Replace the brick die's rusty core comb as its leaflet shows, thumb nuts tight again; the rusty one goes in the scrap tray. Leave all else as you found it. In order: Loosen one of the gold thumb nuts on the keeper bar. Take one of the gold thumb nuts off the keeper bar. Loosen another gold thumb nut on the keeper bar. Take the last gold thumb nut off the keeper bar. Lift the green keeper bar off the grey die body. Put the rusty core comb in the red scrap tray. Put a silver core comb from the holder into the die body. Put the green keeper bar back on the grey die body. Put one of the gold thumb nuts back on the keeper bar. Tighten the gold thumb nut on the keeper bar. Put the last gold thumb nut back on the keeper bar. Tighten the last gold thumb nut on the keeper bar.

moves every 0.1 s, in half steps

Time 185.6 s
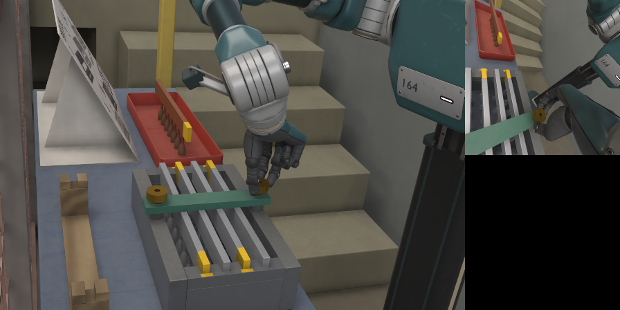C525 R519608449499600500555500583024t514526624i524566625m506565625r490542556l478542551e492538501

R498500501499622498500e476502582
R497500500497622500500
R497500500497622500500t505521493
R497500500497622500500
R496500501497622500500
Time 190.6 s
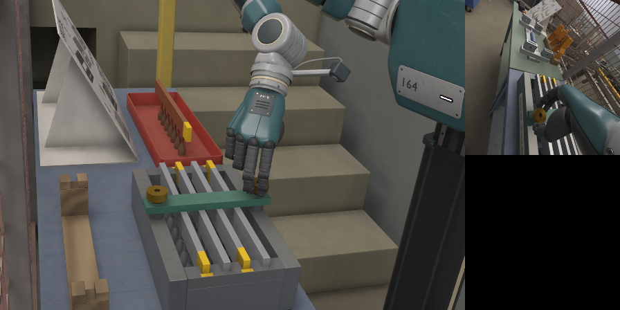C525 R519608450500600500475500403029t515523624i524567625m506567625r490540566l479539560e490526541

R503500500500508500500i500501500m500495500
R501500502500520500500t500506499i499499499m500499499
R502500503502552499500t501514497i499495499m500495498r500500498l500500498
R504500502502584499500t502519495i499491498m500492496r500500497l501500497
R504500499500606500500t502518495i499490497m500491496e500498391
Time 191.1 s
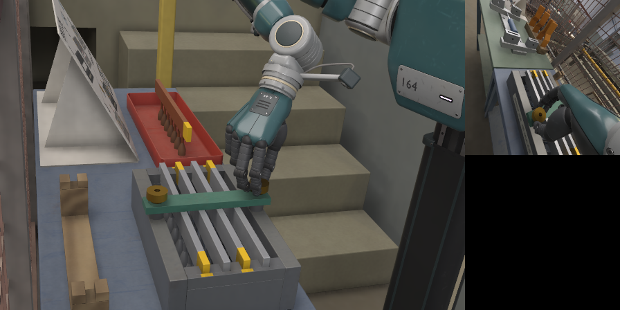C525 R519608450501600500442501419025t515527624i524567625m506566625r490540564l479539558e489528533

R503500498500616500500t502518495i498489497m500490496r500500497l501501497
R505498496501620502500m500491497r500500497e521492366
R504498499501622502500t504519495l500500498e528496378
R504498499501622502500r500500497l500500498e530500399
R504498499502622499500e539484414
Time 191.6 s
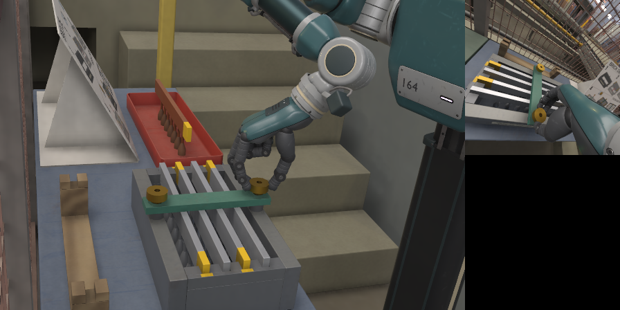C525 R519608450500600499401500514024t514526624i524566625m506565625r490540560l479540555e494527502

R503498498502622499500r500501497l500501498e533486434
R503498498500622500500
R503498498500622500500l500501498
R503500498500622500500r500501499e495524494
R502500499500622497500
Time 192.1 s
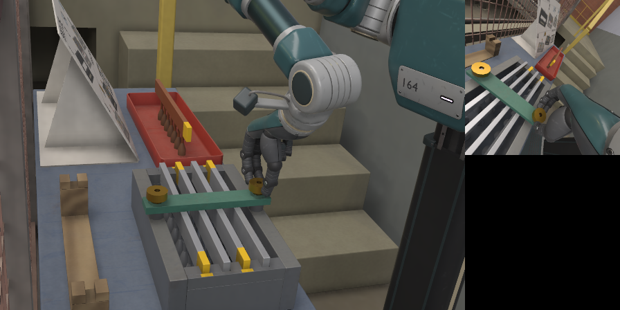C525 R519608450499600500470500595024t514527624i524566625m506565625r490541557l478541552e498529492

R502498499499622498500
R502498499499622498500r499501499
R500500500499622498500
R500500500499622498500
R498500501499622498500
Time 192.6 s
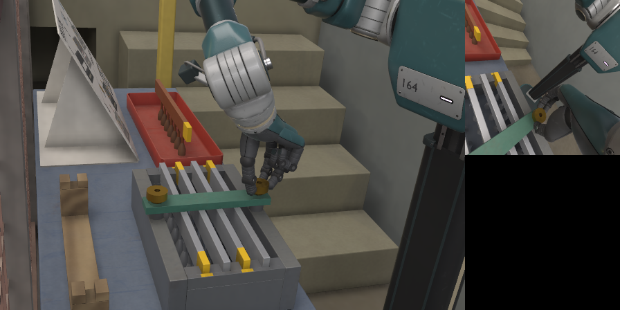C525 R519608449499600500572500569024t514526624i524566625m506565625r490542556l478541551e492534504

R498500501499622498500
R497498500497622500500
R497500500497622500500t506519494r500501499
R496500501497622500500e501474603
R498500501497620500500
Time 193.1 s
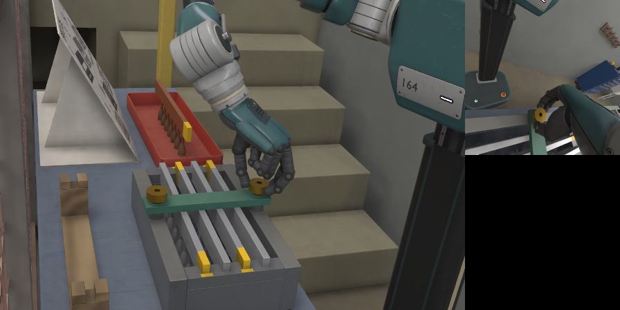C525 R519608449499600501594501466024t515527624i524567625m506566625r490543556l478541551e488532530

R501500502498616501500
R502498503497588500500
R504498502497542500500t503517495i498488496
hold
R503498500500502500500
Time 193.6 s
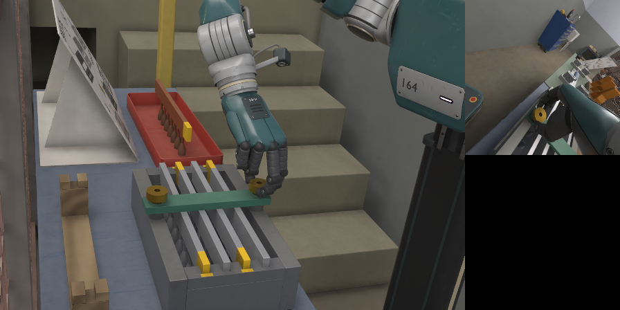C525 R519609450500600500557500418024t515527624i524567625m506566625r490543556l478541551e492521539

hold
hold
R503498500498498501500t502509498i499494499m500495498
R503498500498496501500t501500500i500500501m500499500e495514506
R504498502501490502500t500499500i500501500m500501500e490528510
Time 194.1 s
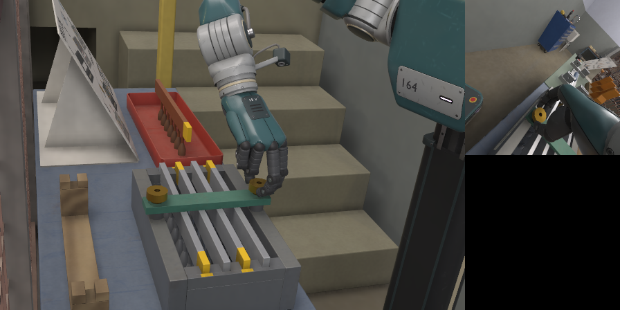C525 R519608450500600500558500418025t515526624i524567625m506566625r490543556l478541551e492522539

R504500502501476502500t500499500i500502500m500502500
R502500503501440502500t500498499i500502499m500502499
R501500504501406502500t500497500i500503500m500502500
R500500503500388500500i500503500m500502500
R500500500500382500500i500502500m500501500
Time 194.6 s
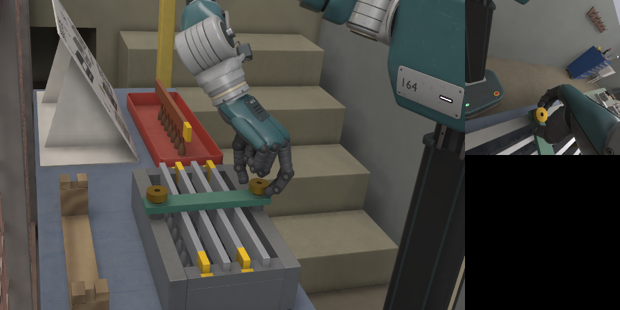C525 R519608450499600500595501468033t515523624i524571625m506571626r490543556l478541551e488534531

R503500500502380499500i500499500e503516396
R503498500503380500500i500499500m500499499
R503498498501380502500r500500501e520496396
R502500496500378503500m500501500r500499502l500499504e528484403
R502500496501378504500t500499500i500501500r500498506l500499503
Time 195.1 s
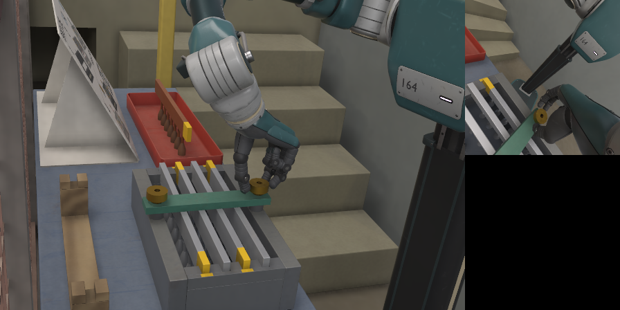C525 R518608450501600499571500571034t515522624i524571625m506571625r490543557l478541552e491535505

R500498497501380504500r500499504l501498506
R500498497502380503500r500497504l501499504
R500498497501380504500r500498504l501499504
R503500498500380503500
R503500498500380503500
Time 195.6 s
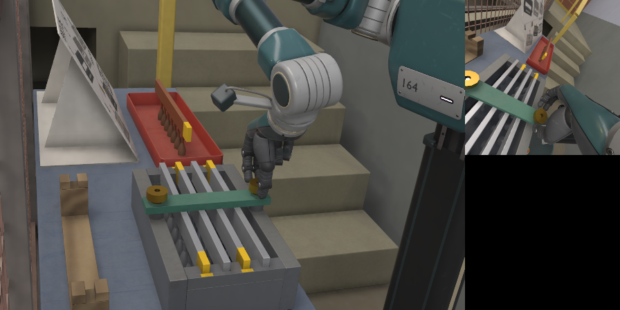C525 R518608449501600500468500595035t515522624i524572625m506572625r490539564l479539559e497532493

R503498498500380503500r500501501l500500501
R503498498500380503500r500501501
R504500499500380503500r500501501
R506500501500380503500r500501501
R506498501501380502500r500500501e481474579
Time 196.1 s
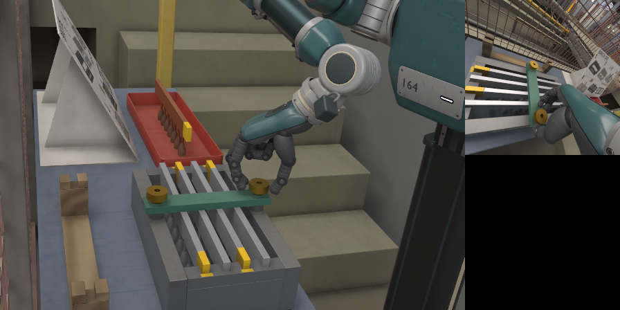C525 R519608449500600500401500512035t515522624i524572625m506572625r490540565l478539560e495526502

R506498501500382500500
R506500501500382500500e479490617
R504500502500380500500
R504498502500386500500
R500498503498392501500e503498609
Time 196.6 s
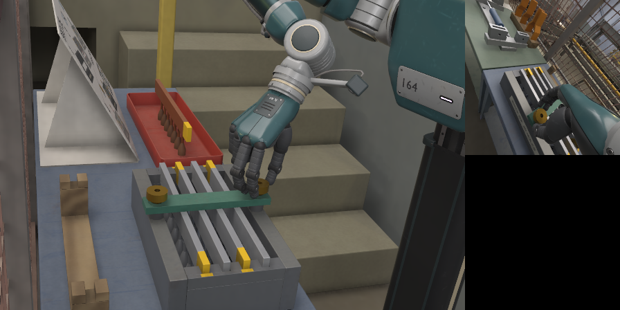C525 R520608449500600501436501423036t515522624i524572625m506572625r490540566l478539560e490524531

R498498501497422500500
R499496498496466498500
R500500497499492498500
R502500499
hold
